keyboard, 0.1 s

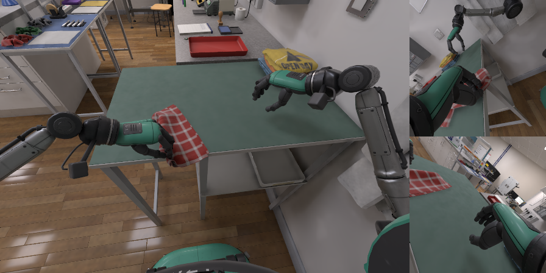R 185 325 404, -23 94 24, -64 -33 69, 36, tips 15 21 124, 21 72 125, 4 72 125, -13 73 121, -28 75 109. L -108 390 253, 30 95 9, -91 31 -28, 0, tips 18 -45 122, 23 -58 126, 4 -54 124, -13 -51 122, -28 -53 109. Base. Head -8 45. Camera 1313, 1 78 63, 100 -1 0

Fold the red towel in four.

R> x1 L> a6 s2 e2
